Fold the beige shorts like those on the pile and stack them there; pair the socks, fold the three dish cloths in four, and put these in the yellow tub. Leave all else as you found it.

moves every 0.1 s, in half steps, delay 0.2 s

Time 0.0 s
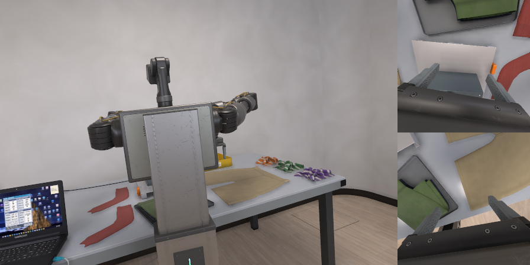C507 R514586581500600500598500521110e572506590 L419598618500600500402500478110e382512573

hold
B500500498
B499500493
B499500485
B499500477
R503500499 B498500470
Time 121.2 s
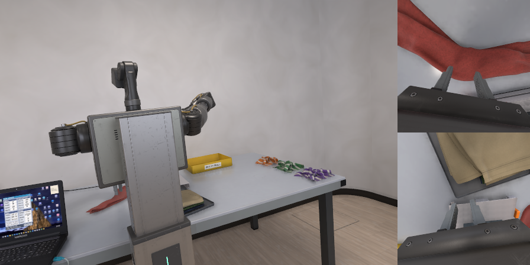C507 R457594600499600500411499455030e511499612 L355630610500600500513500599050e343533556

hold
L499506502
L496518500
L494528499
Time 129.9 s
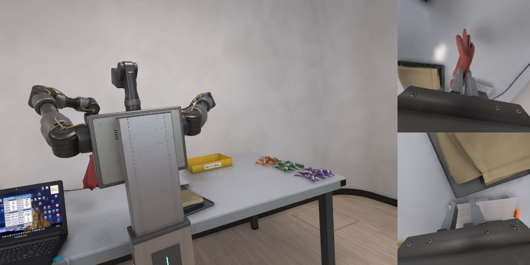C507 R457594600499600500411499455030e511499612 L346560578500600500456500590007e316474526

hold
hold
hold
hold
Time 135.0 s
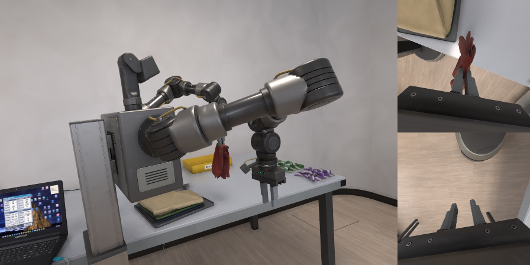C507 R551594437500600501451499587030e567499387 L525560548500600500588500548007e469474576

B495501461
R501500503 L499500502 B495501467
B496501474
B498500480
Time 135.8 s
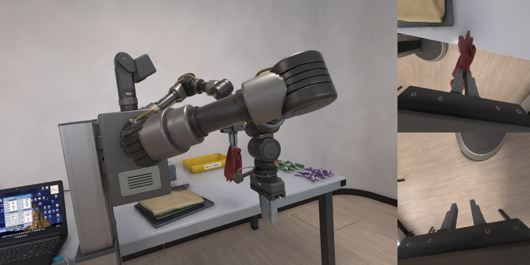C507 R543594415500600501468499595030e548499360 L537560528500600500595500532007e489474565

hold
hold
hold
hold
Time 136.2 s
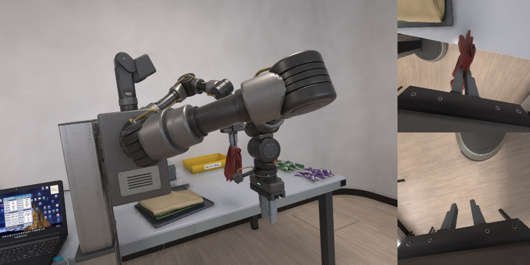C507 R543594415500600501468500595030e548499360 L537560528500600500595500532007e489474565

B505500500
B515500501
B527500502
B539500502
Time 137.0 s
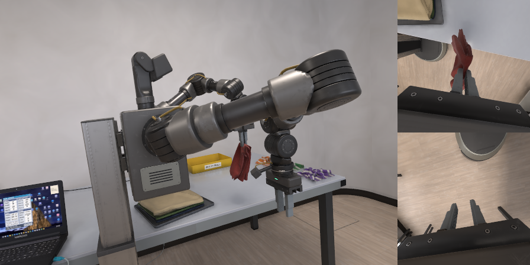C507 R560594423500600501467499594030e564499367 L553560536500600500594500533007e502474571

B569500507
B569500507
B565500507
B560500507
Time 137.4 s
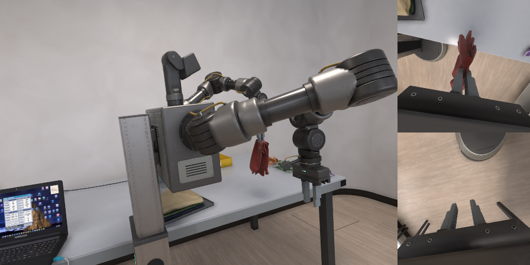C507 R587594434500600501465499594030e591499378 L578560547500600500594500535007e526474581

B555500506
B546500505
B534500504
B523500503
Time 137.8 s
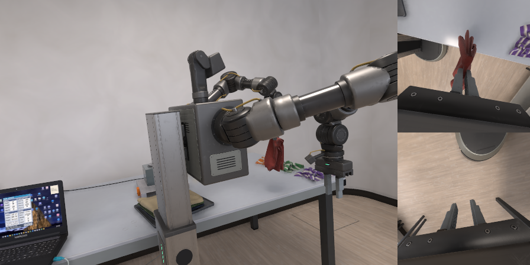C507 R613594446500600500463499593030e620499391 L601560559499600500593501537007e551474593

B511500501
hold
B500500500
B501500501
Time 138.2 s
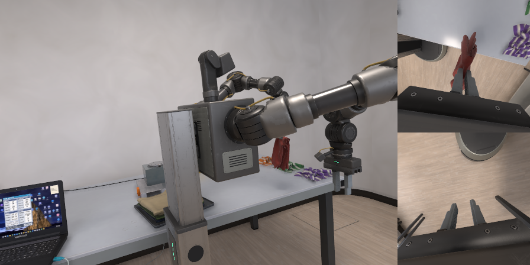C507 R619594449500600501463499593030e627499394 L607560561499600500593501537007e557475595

B502500501
B503500501
B503500500
B504500500
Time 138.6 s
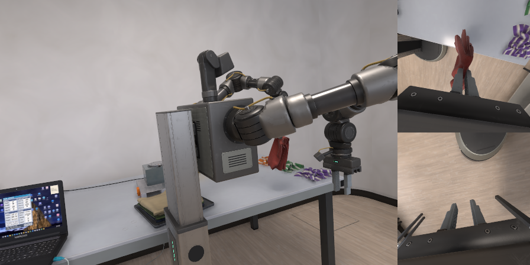C507 R619594449500600501463499593030e627499394 L607560562500600500593500537007e557474596

B505500500
B505500501
B506500501
B506500501
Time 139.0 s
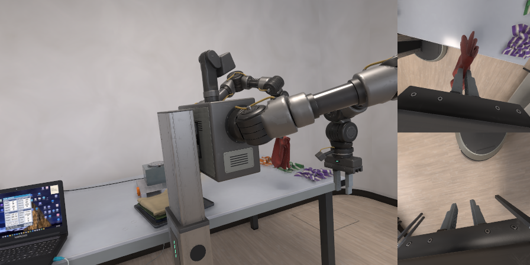C507 R620594450500600501463499593030e629499395 L608560562500600500593500537007e558474596

B507500500
B507500500
B508500501
B509500501
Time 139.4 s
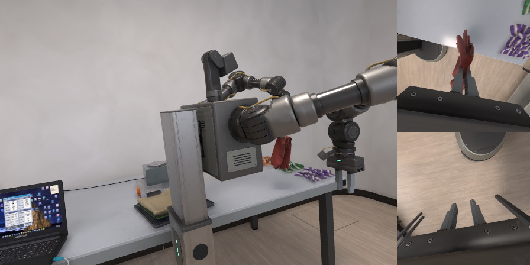C507 R623594451500600501462499593030e631499396 L611560564500600500593500537007e560475597

B509500501
B509500501
B510500501
B511500501
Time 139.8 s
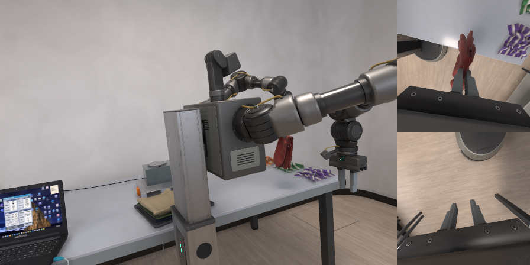C507 R627594453500600501462499593030e635499398 L614560565500600500593500538007e564474599

B510500501
B510500501
B511500501
B512500501
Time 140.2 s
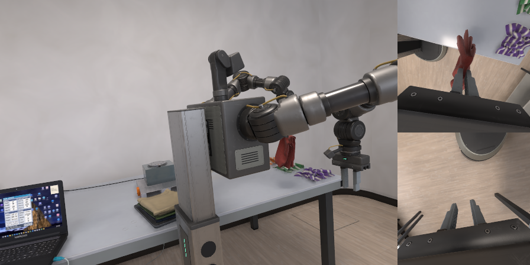C507 R631594455500600501462499592030e639499400 L618560567500600500593500538007e567474600

B511500501
B511500501
B511500501
B512500501
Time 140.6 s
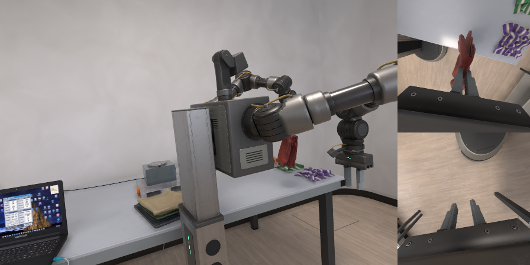C507 R635594457500600501462499592030e643499402 L622560569500600500592500538007e571474602

B512500501
B512500501
B511500501
B511500501
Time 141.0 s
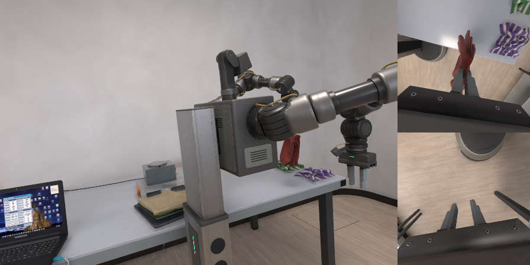C507 R640594459500600501461499592030e648499404 L626560571500600500592500538007e575474604

B511500502
B511500502
B511500501
B511500501
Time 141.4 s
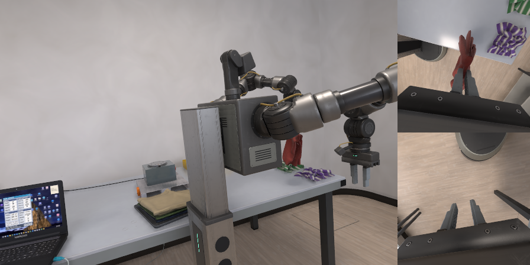C507 R644594461500600501461499592030e652499406 L630560573500600500592500539007e579474606

B510500501
B510500501
B509500501
B509500501
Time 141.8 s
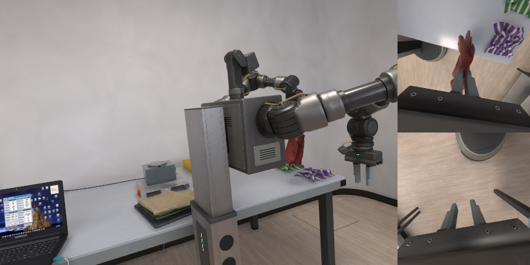C507 R648594463500600501461499592030e657499409 L634560576500600500592500539007e583474608

B509500501
B509500501
B508500500
B507500500
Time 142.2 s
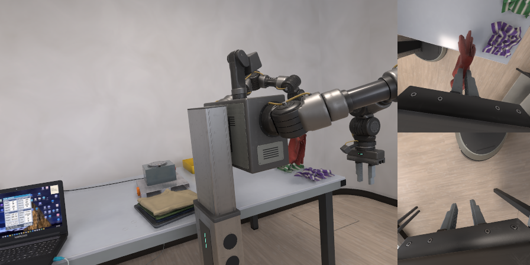C507 R652594465500600501461499592030e661499411 L637560577500600500592500539007e586474610

B506500500
B506500501
B506500501
B505500501
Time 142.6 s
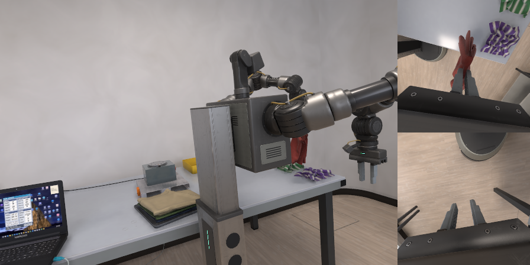C507 R654594466500600501460499592030e663499412 L639560579500600500592500539007e589474611

B504500500
B504500500
B503500500
B502500501
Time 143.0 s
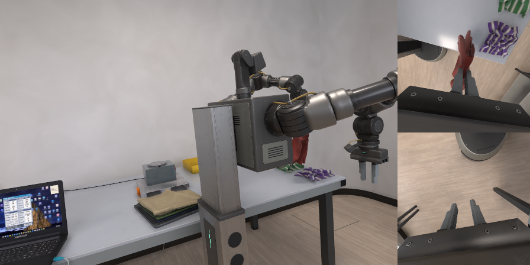C507 R656594467500600501460499592030e666499413 L641560580500600500592500540007e590474612

B502500500
hold
B501500500
B507500501
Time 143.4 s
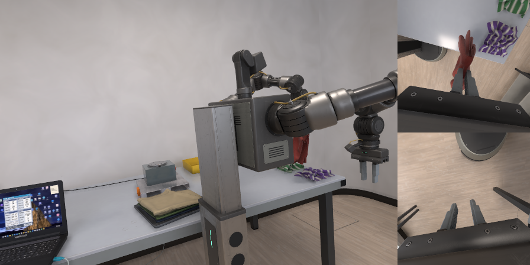C507 R657594468500600501460499592030e667499413 L642560580500600500592500540007e591474613

B519500502
B533500503
B546500505
B555500506
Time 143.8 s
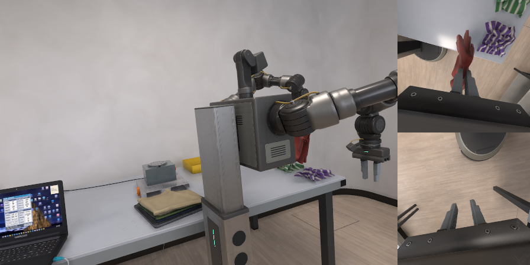C507 R661593470501600501460499592030e670499415 L645559582500600500592500540007e594474614

B561500506
B564500506
B563501507
B560501507
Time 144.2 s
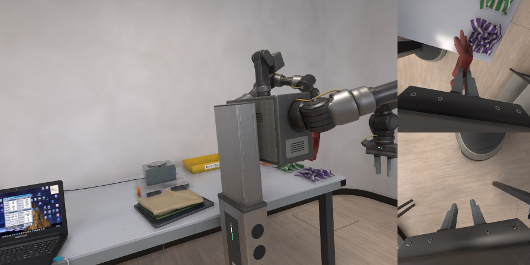C507 R684594482500600501459499591030e691499426 L667560594500600500591501541007e612475624

B553500505
B542500502
B531500503
B516500502
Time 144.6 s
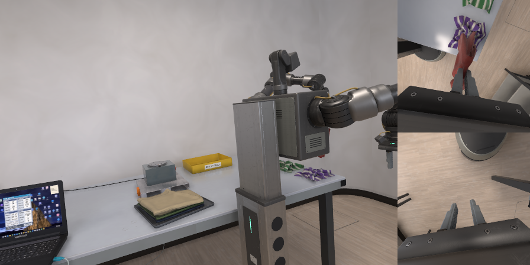C507 R708594495500600500457500590030e719499440 L689561607499600499590501543007e636475637

hold
hold
hold
hold
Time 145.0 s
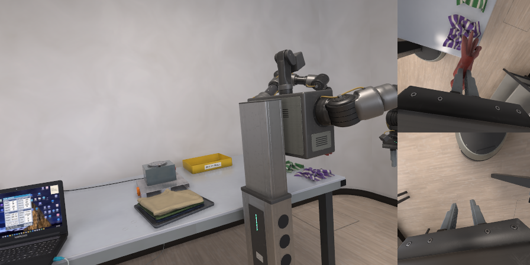C507 R711594497500600501457499590030e723499443 L691560608499600500590501543007e639475639

hold
hold
hold
hold
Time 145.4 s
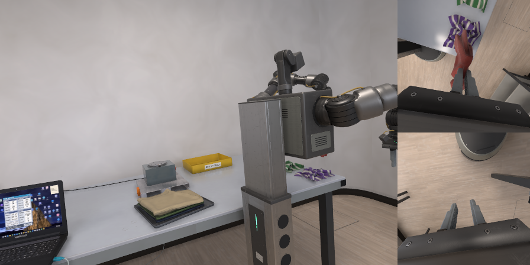C507 R711594497500600501457499590030e722499443 L691560608500600500590501543007e639474639

hold
hold
hold
hold
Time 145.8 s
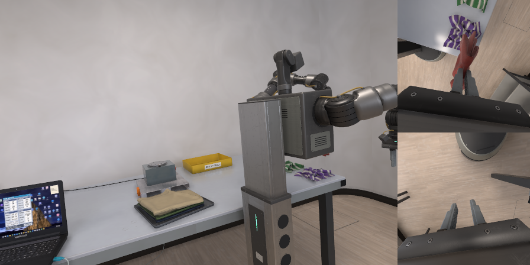C507 R711594496500600501457499590030e722499443 L691560608500600500590500543007e639474639

hold
hold
hold
hold
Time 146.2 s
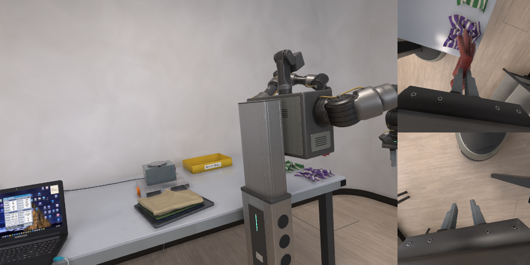C507 R711594497500600501457499590030e722499443 L691560608500600500590500543007e639474639

hold
hold
hold
hold
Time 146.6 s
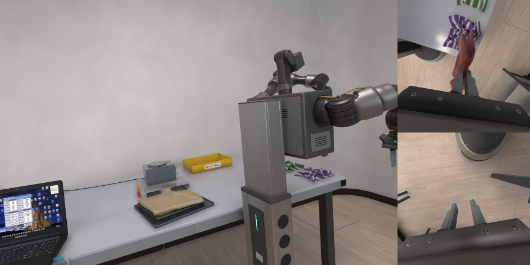C507 R711594497500600501457499590030e722499443 L691560608500600500590500543007e639474639

hold
hold
hold
hold
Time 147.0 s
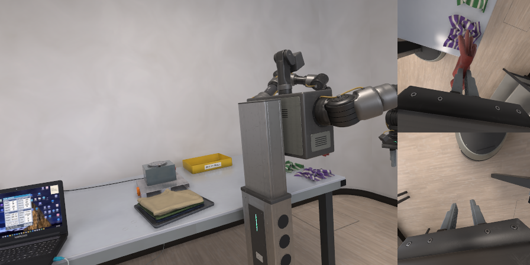C507 R711594497500600501457499590030e722499443 L691560608500600500590500543007e639474639

hold
hold
hold
hold
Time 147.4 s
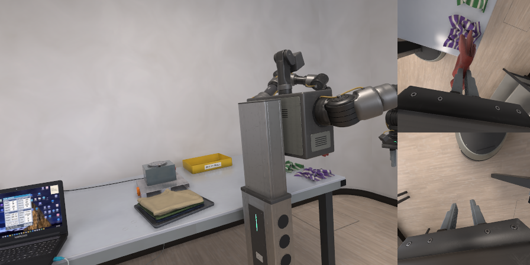C507 R711594497500600501457499590030e722499443 L691560608500600500590500543007e639474639

hold
hold
hold
hold
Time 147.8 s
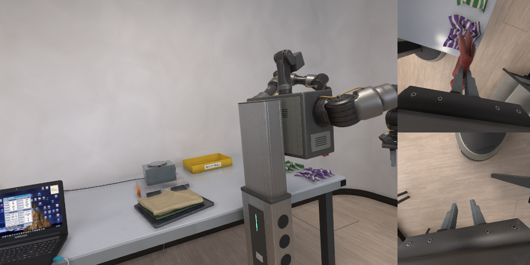C507 R711594497500600501457499590030e722499443 L691560608500600500590500543007e639474639

hold
B500500501
B502500507
B504500515
B507500526
R500500504 L500502504 B510500535
B512500544
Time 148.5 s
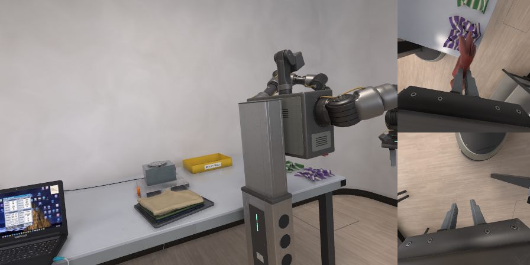C507 R712594499500600501455499589030e725499445 L690560610500600500589500545007e638474640

R500500504 L498500504 B514501551
B516501559
L497498501 B519501566
B520501570
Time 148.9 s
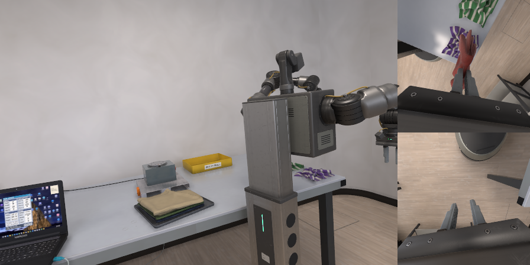C507 R717594516500600501445499583030e736499464 L683560624500600500583500555007e627475647

B521501576
B522502580
R499498502 L497500501500498500500 B523502584
B524502586
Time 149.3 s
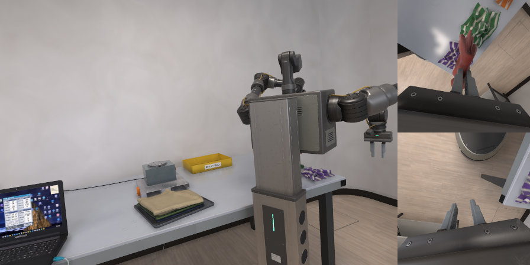C507 R722594546500600501429499571030e751499499 L667560644500600500571500571007e607474656

B524502585
B524502585
R498500499 B524502584
B523502580
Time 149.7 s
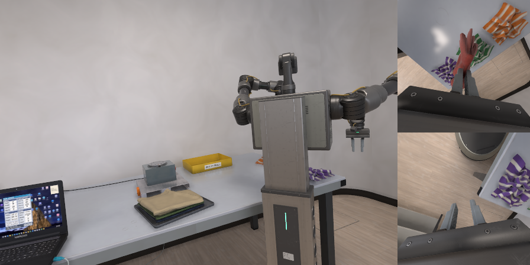C507 R720594583500600501414499551030e759499544 L642560665500600500551501586007e581475661

B522502579
B521502574
B519501568
B517501562
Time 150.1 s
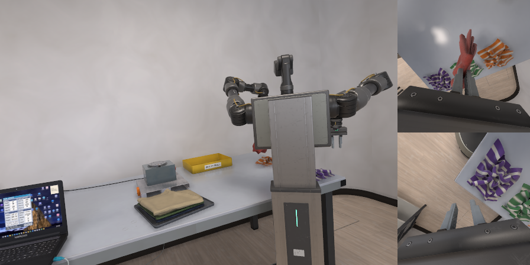C507 R707594620500600500404499527030e754499598 L610560679500600499527501596007e550475659

R502500496 B515501555
B514501548
L501498498 B511501539
B508501530
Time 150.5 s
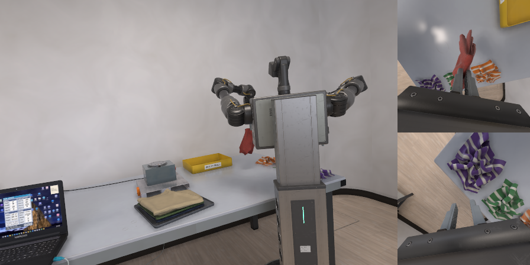C507 R695594641500600500401500512030e747499622 L590560683500600499511501599007e537475656

B506500520
R502498496 L503498497 B503500511
R503498497 L505498498
B500500502
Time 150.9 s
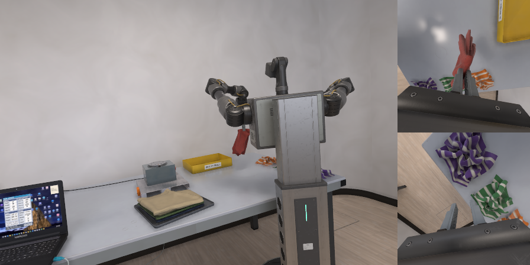C507 R687594652500600500400500502030e740499637 L578560685500600499502501600007e528475652

B501500503
R500500500 B502500505
B502500506
B502500507
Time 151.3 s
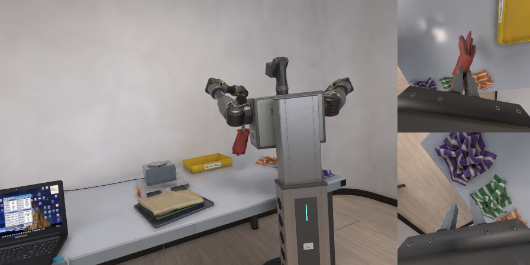C507 R686594652499600500400499501030e740499639 L578560684500600500501500600007e527475652

B502500509
B503500511
B503500512
B504500513
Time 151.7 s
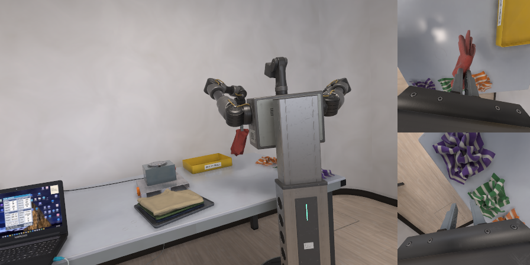C507 R684594655499600500400499499030e738499642 L575560685500600499499501600007e525475651

B504500514
B504500515
B504500516
B505500517
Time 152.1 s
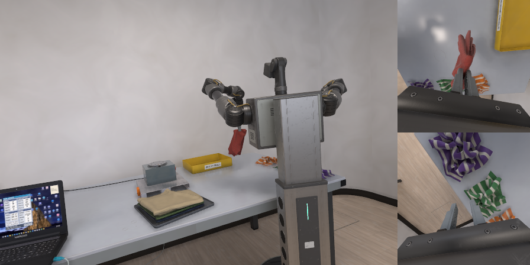C507 R680594659499600500400499495030e735499648 L570560685500600500495500600007e522475649

B505500517
B505500518
B505500518
B505501519
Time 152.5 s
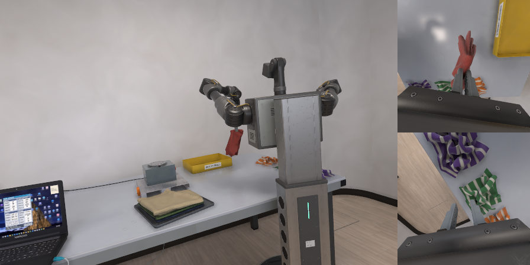C507 R675594664499600500400499491030e730499656 L564560684500600500490500600007e517475646

B505501519
B505500518
B505500517
B505500518
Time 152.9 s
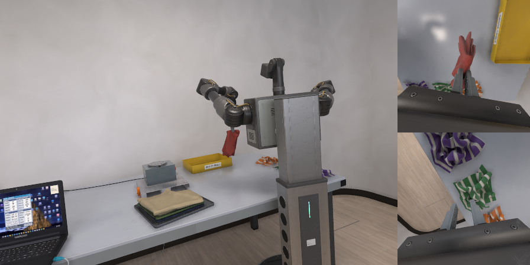C507 R669594669499600500401499485030e724499664 L557560683500600500485500599007e512475643

B505500518
B505500517
B505500515
B504500515
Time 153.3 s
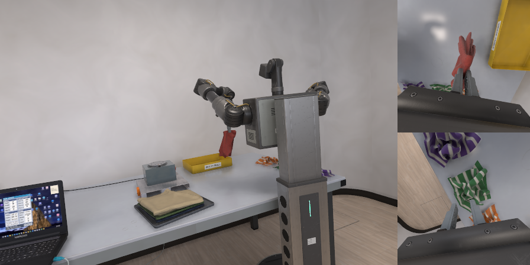C507 R663594674499600500402499480030e718499672 L550560683500600500480500598007e508475640

B504500514
B503500513
B503500512
B503500511
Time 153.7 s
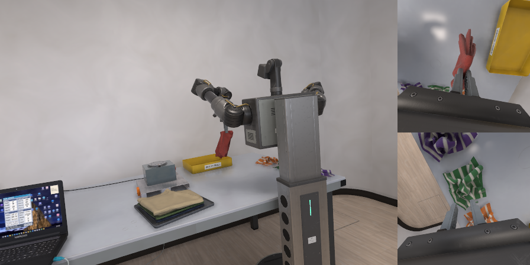C507 R658594678499600500403499476030e713499678 L545560682500600500476501597007e504475637

B503500509
B502500507
B502500506
B501500505
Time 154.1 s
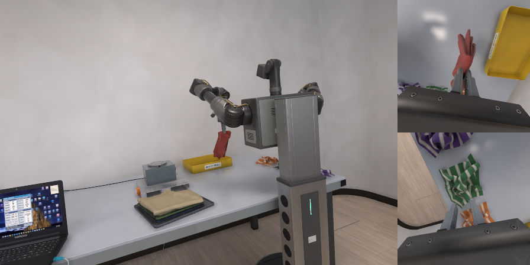C507 R654594681499600500404500473030e709499683 L541560681500600500473500596007e502475635

hold
B500500501
hold
hold
